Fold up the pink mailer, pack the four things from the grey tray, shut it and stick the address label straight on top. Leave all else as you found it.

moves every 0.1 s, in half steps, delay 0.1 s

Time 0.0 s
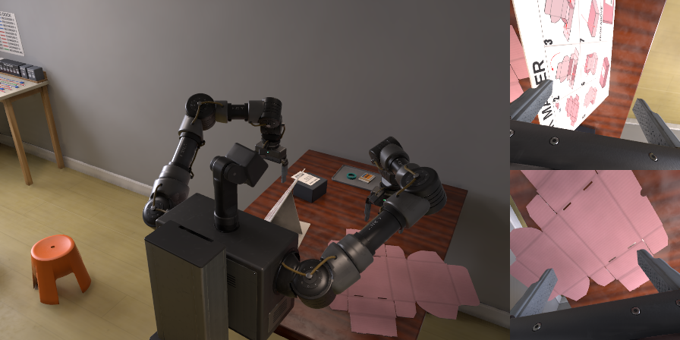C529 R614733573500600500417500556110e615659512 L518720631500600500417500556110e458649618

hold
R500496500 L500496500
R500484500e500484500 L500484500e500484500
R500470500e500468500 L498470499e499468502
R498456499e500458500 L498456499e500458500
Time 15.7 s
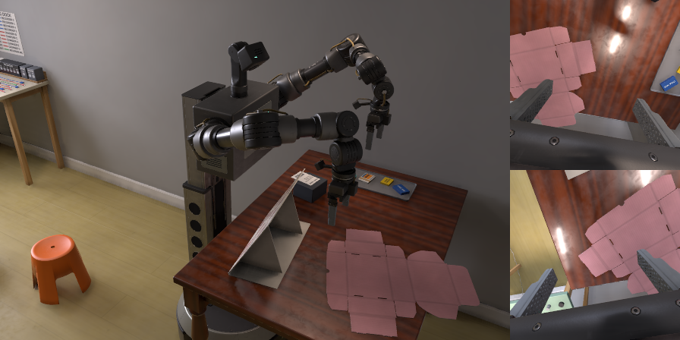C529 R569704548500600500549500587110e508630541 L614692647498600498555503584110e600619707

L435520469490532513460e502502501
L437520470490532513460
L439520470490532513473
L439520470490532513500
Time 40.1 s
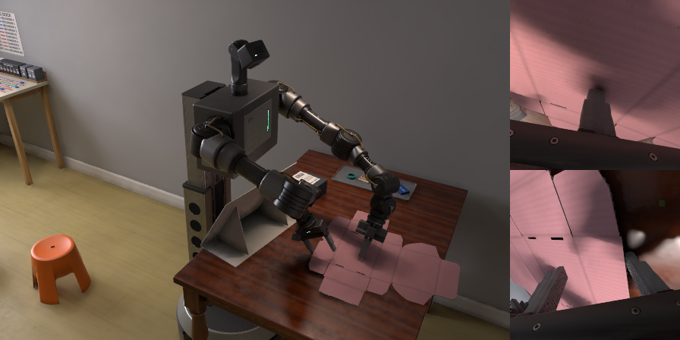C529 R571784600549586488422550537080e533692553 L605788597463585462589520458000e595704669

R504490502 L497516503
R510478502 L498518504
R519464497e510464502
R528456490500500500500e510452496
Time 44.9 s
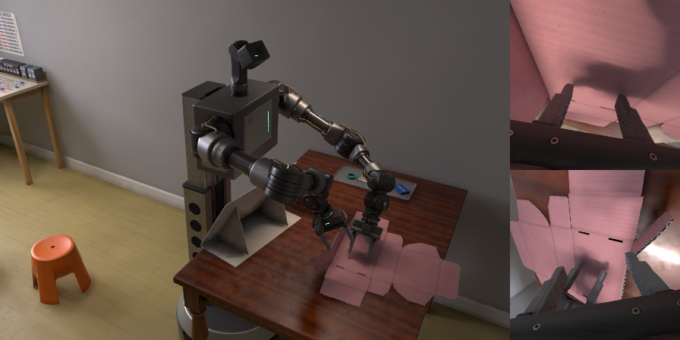C529 R582762583546588492412547510080e525672541 L601785596468580449590508457065e602710684

R521504470485466509500 L491510496481498494538
R534508471486466507500 L498520499
R540508471488466508500 L501520498
R543508470487466510500 L498518499
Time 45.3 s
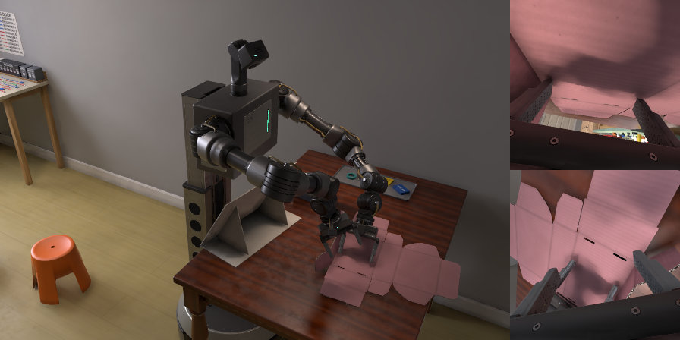C529 R586763577543590494410542485100e523669539 L599787595471574440590500457110e602718694

R544508473485466509500 L500514500
R543508475486466507500 L499514502501500503500
R545510475488466508500 L499520502
R546512473488466508500e527494529 L499524502503500503500
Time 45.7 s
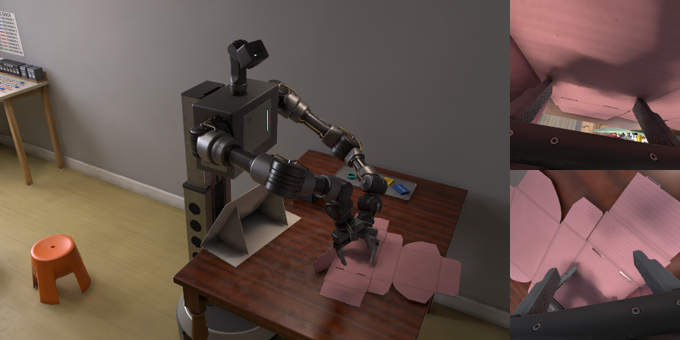C529 R596765570537593495416532456100e526669542 L599789595471574439590500457110e601719693

R544514473486466507500
R543514475486466507500 L499524502506500502500
R542520476487466510500e529518534
R541524478487466510500e530526536
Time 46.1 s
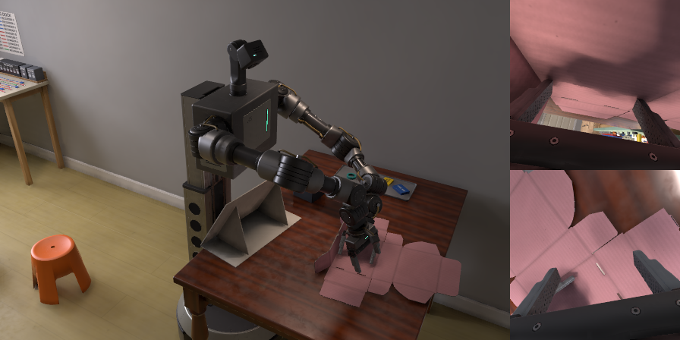C529 R605767565532594495429521432100e533669549 L599789595471573438590500457110e601719693

R540532482488468508500
R537540485486466507500
R536542487486466507500e531542550
R531542489488470508500e529548551
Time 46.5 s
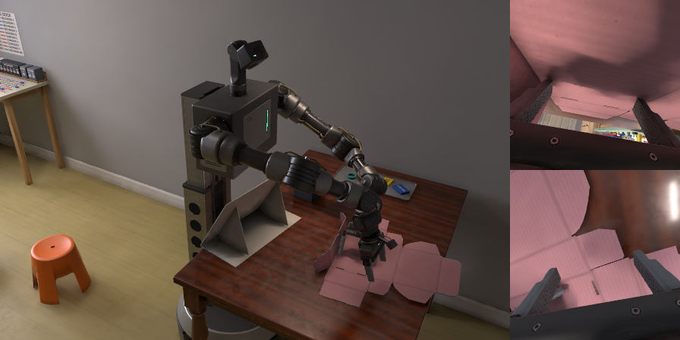C529 R613774562527596494448509415100e540675558 L599789595471573438590500457110e601719693

R520528493491480505500
R509512495
hold
hold
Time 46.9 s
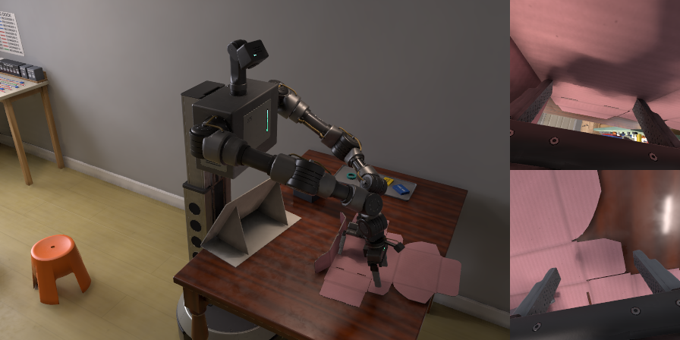C529 R616778561525596492459503409100e544681566 L599789595471573438590500457110e601719693

hold
hold
R505504498
hold
hold
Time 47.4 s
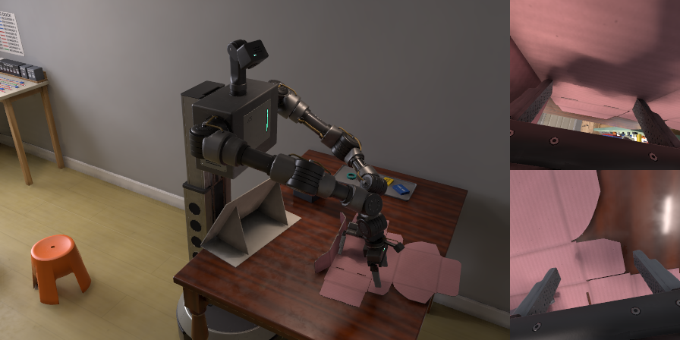C529 R616778561526596492458503409100e544681566 L599789595471573438590500457110e601719693

hold
R492486499505514498500 L499512502
R482466501511528494500 L499496502
R474456505514534493500 L499480502
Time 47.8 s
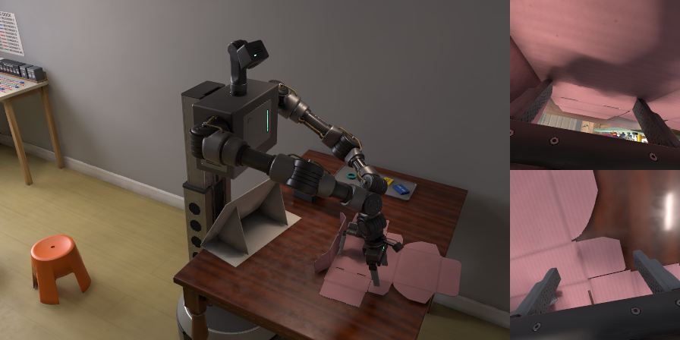C529 R615776561526596492452506412100e543680564 L599789595471574439590501457110e601719693

R469458511514532493480 L500466500504500502460
R465466516513532490500 L504472502506500502460
R463476517513532490500 L507490503509500504460
R462484519514532493500 L509500499511502505460
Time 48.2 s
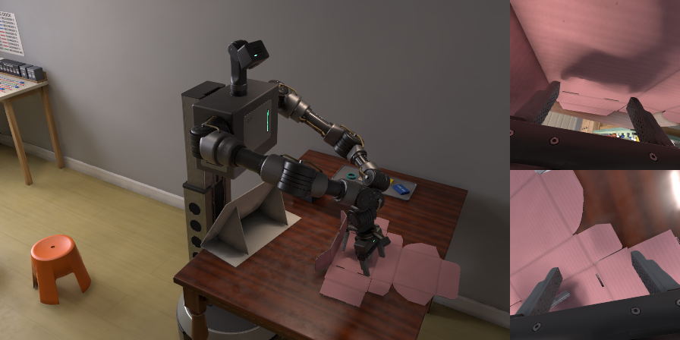C529 R608768563532595495433518428088e535674552 L600783595470575442590503457084e603716693

R461488521514532493500 L511500500514502504460
R458490524514532493500 L512498503514500504460
R454490527514532493500 L510498502512500503460
R456490527514532493500 L510500502511500505460
